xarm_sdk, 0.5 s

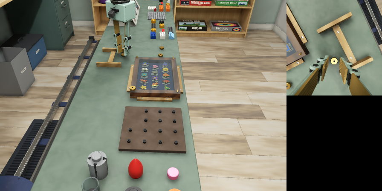R 859 10 39, 0 0 -100, -12 99 0, 36. Base. Camera 124 -867 589, 57 57 -60, 70 -71 0
arm.set_servo_cartesian([859.1, 10.5, 39.4, -179.8, -0.3, -173.3])
arm.set_gripper_position(176)
base.move(0.0, 0.0, 0.0)

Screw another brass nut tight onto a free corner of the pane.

arm.set_servo_cartesian([859.2, 10.4, 27.6, -179.8, 0.0, -173.3])
base.move(0.1, 0.1, 0.0)
